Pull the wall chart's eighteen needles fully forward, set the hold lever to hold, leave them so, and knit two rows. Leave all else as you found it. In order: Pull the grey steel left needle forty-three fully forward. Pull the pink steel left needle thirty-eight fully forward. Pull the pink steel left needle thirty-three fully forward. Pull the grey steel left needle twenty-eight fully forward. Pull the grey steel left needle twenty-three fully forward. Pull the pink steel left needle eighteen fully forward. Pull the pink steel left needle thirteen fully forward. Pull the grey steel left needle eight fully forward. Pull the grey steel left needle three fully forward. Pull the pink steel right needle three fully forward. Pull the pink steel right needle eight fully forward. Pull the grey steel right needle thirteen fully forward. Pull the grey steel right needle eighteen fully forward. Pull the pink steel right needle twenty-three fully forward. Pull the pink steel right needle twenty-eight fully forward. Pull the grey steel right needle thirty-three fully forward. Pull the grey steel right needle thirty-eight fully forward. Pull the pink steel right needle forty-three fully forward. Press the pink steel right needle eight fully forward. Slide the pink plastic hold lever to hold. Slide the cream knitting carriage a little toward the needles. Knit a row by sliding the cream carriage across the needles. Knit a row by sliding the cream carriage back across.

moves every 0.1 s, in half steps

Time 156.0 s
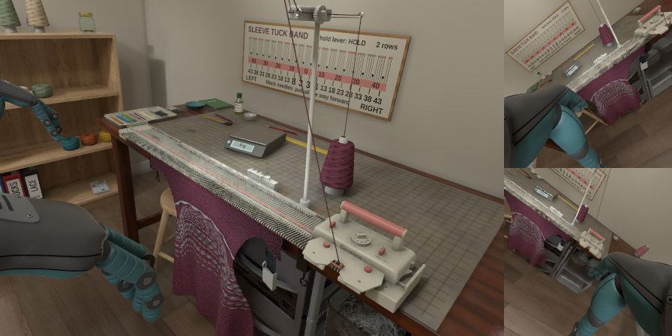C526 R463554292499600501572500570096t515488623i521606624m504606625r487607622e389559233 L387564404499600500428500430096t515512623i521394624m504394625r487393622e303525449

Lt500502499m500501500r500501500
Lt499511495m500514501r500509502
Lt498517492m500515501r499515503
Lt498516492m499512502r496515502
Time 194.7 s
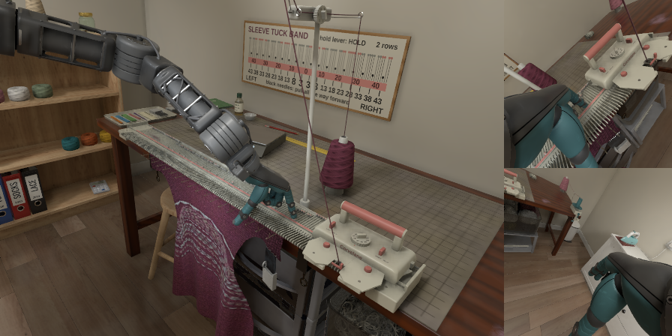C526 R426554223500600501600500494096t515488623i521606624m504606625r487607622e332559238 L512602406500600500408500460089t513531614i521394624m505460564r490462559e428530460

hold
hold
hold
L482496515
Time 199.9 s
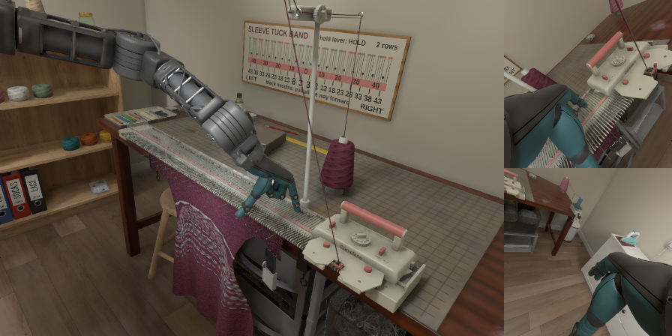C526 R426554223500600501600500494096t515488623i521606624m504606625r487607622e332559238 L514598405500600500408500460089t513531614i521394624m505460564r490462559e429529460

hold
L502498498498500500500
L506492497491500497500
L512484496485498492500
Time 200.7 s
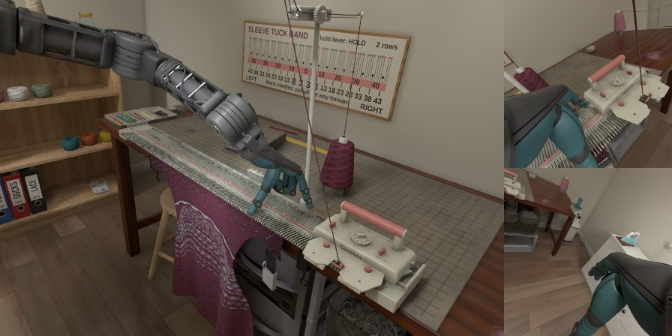C526 R426554223500600501600500494096t515488623i521606624m504606625r487607622e332559238 L520594401511596476409500458089t513531614i521394624m505460564r490462559e426529463

L531520481469500487500
L529524481476500488500
L526524484480500489500
L524518484482500491500
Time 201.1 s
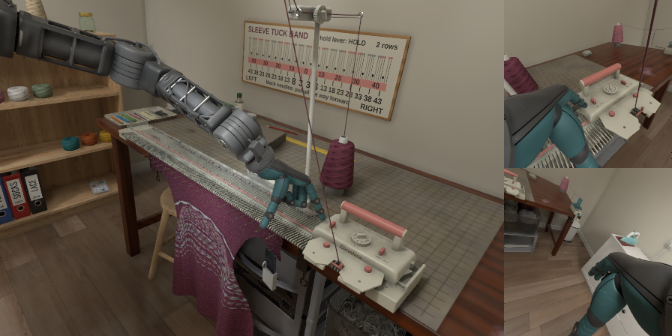C526 R426554223500600501600500494096t515488623i521606624m504606625r487607622e332559238 L527598397519589459409500458089t513531614i521394624m505460564r490462559e426535462

L520512485
L516504483
L516500483
L517500483
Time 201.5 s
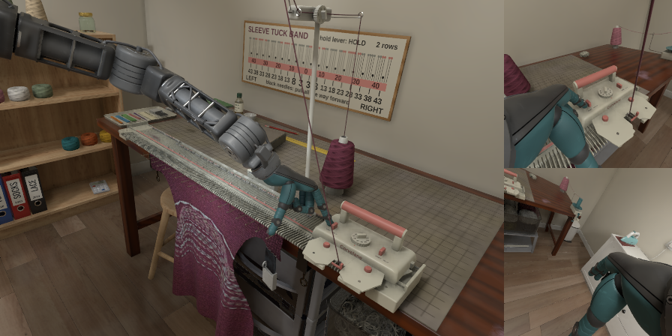C526 R426554223500600501600500494096t515488623i521606624m504606625r487607622e332559238 L530599393520588457409500458089t513531614i520394624m505460564r490462559e427536458

L517500483
L514498486
L509498490
hold
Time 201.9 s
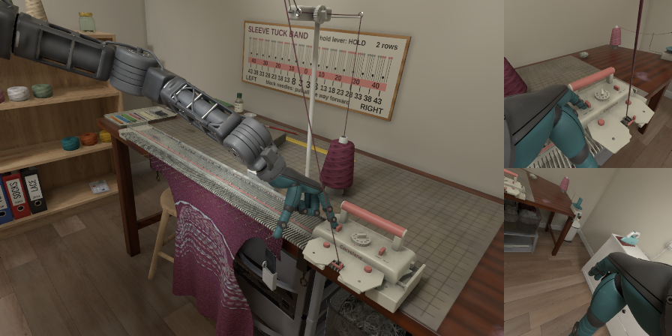C526 R425554223500600501600500494096t515488623i521606624m504606625r487607622e332559238 L533599391520588457409500458088t513531614i518396625m505460564r490462559e429537454

hold
L501500496
L500498498t502480509i503505500m500502516r500503516
L493482505t502470511i503512501m499479553r499484551
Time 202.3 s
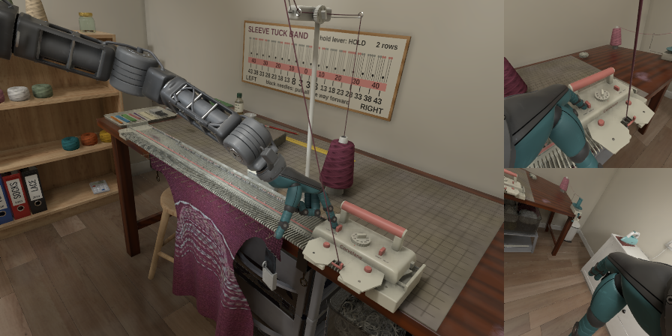C526 R426554223500600501600500494096t515488623i521606624m504606625r487607622e332559238 L533599391520588457409500457077t514522618i519399625m505463572r490465567e429537454

L486462514498500498500t502473509i503514501m499461559r498458560
L491452530493492497500t501482503i501512500e487478543
L502454540491484493500t500490501i500511500
L518466536488478490500i500511500
